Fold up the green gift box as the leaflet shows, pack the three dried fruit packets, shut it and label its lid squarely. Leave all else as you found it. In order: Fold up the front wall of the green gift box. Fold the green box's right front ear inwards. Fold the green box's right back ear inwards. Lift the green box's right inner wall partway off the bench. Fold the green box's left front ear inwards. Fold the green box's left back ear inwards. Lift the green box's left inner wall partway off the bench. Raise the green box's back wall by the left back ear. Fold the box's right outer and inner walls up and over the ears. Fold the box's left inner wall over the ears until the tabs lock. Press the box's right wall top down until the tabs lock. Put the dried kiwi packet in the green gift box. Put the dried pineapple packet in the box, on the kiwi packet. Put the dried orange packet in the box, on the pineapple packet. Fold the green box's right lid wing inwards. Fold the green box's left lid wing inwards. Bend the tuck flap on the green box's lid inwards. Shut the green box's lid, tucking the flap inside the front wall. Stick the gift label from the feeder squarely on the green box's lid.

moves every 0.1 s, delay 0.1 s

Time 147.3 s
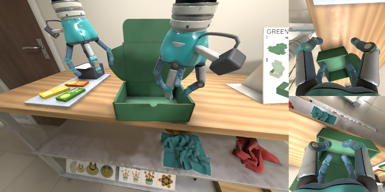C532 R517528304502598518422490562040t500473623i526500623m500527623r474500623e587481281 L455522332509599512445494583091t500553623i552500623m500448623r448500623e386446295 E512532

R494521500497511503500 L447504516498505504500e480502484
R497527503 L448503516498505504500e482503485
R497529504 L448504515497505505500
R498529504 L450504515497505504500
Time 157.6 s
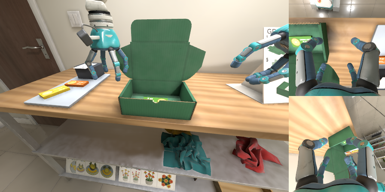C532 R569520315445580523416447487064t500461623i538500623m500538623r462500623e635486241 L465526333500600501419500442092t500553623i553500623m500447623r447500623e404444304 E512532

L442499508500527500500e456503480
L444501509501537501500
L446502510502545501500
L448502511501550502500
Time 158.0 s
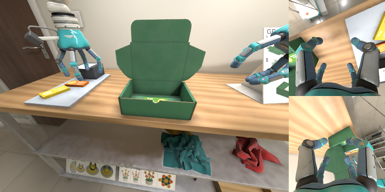C532 R569520315445580523416447487064t500461623i538500623m500538623r462500623e635487241 L441527337501600502400501490092t500553623i553500623m500447623r447500623e386447295 E512532

L449502511502551502500
L450502511502550502500e478503481
L450502510502549502500e482502483
L451502510502549502500
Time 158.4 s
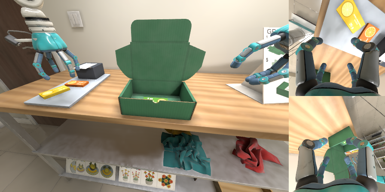C532 R569520315445580523416447487064t500461623i538500623m500538623r462500623e635487241 L419528343501600504421498561092t500553623i553500623m500447623r447500623e376449287 E512532

L451502510502550503500
L452502510502549503500
L467501507501533502500
L487500502500513501500
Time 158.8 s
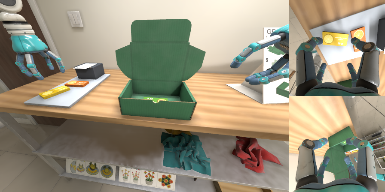C532 R569520315445581523416447487064t500461623i538500623m500538623r462500623e635487241 L400530347501600506473495596092t500553623i553500623m500447623r447500623e371452282 E512532

hold
hold
L501519499
L501539499e506512511
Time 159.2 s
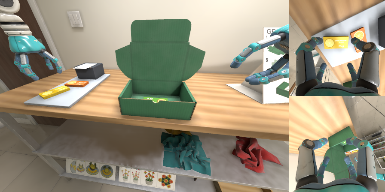C532 R569520315445580523416447487064t500461623i538500623m500538623r462500623e635487241 L399533347501600506476495597092t500553623i553500623m500447623r447500623e371453283 E512532

L500544500
L500537501
L500527499
L500516499
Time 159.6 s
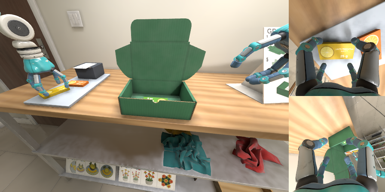C532 R569520315445581523416447487064t500461623i538500623m500538623r462500623e635486241 L400550347501600505475495597092t500553623i553500623m500447623r447500623e373460287 E512532

L500507499
hold
hold
hold
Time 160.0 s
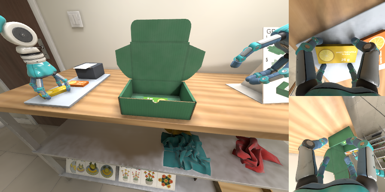C532 R569520315445580523416447487064t500461623i538500623m500538623r462500623e635486241 L400551348501600505475495597092t500553623i553500623m500447623r447500623e374461288 E512532

L500501499t500491500i492500500m500509500r508500500
L500500499t500488500i489500500m500513500r511500500
Li489500500r511500500
L500499500t500494500i495500500m500511501r505500500
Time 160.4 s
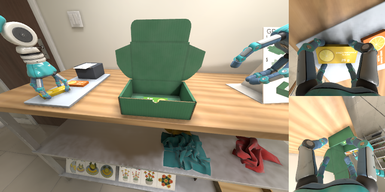C532 R569520315445580523416447487064t500461623i538500623m500538623r462500623e635486241 L400551347501600505475496597075t500543623i544500623m500454623r455500624e374460288 E512532

Lt500500499i499500500m500502501r502500500
Lt500496499i492500499m500508500r508500499
Lt500490498i485500497m500515498r516500497
Lt500488498i482500496m500519496r519500496
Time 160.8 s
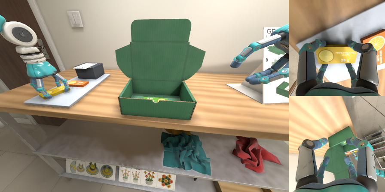C532 R569520315445580523416447487064t500461623i538500623m500538623r462500623e635486241 L400551347501600505475495597073t500542623i542500623m500456623r456500623e373460288 E512532

Li484500497m500518497
Lr516500497
hold
L500496500
L500480500
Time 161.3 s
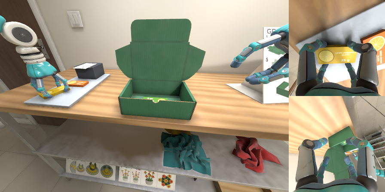C532 R569520315445580523416447487064t500461623i538500623m500538623r462500623e635486241 L400551347501600505475495597071t500542623i541500623m500457623r458500623e373460287 E512532

L501461499501499500500
L507452497500493500500
L516454496500485499500e500480494
L530470493499471498500e506484502
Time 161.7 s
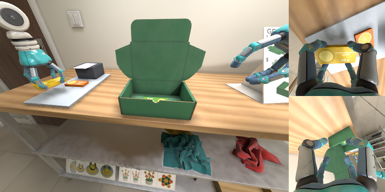C532 R569520315445580523416447487064t500461623i538500623m500538623r462500623e635486241 L402535347501600506468495595071t500542623i541500623m500457623r458500623e372453284 E512532

L542486490498458498500e511491510
L548493488498452498500e515495515
L550494488499450498500e518493516
L551495488498450498500
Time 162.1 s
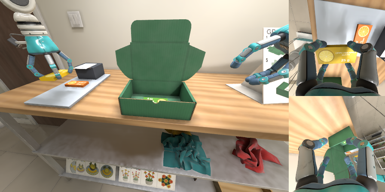C532 R569520315445581523416447487064t500461623i538500623m500538623r462500623e635487241 L420529342500600504419498558071t500542623i541500623m500457623r458500623e378449289 E512532

L551495488498450498500i485501497r516501497
L551495488499449498500i485501497r516501497
L552495487499448499500i485501497r516501497e531492520
L554496487498453499500i485502497r516502497e537492521
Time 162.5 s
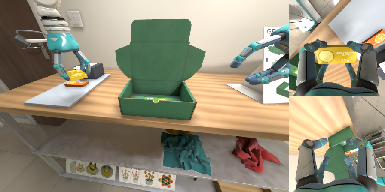C532 R569520315445581523416447487064t500461623i538500623m500538623r462500623e635486241 L442528337500600502401500486071t500542623i541500623m500457623r458500623e390447298 E512532

L556497489499461499500i485502497r516502497e541495521
L559499491499473499500i485502497r516502497e544498520
L563500493500486499500i485502497r516502497e551502520
L566502493500494500500i485502497r516502497e554505517
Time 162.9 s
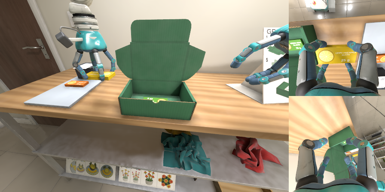C532 R569520315445581523416447487064t500461623i538500623m500538623r462500623e635487241 L468528333500600500420500440071t500542623i541500623m500457623r458500623e410446306 E512532

L567503493i485502497r516502497e557507513
L566503494i485502497r516502497e558511509
L565503494i485502497r516502497e558512504
L555509494i485502497r516502497e551513500
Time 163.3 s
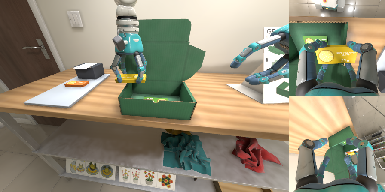C532 R569520315445581523416447487064t500461623i538500623m500538623r462500623e635486241 L497529330499600499422499438071t500542623i541500623m500457623r458500623e436450311 E512532

L541517495i485502497r516502497
L522529497i485502497r516502497
L508538499i485502497r516502497
L501536499i485503497r516503497
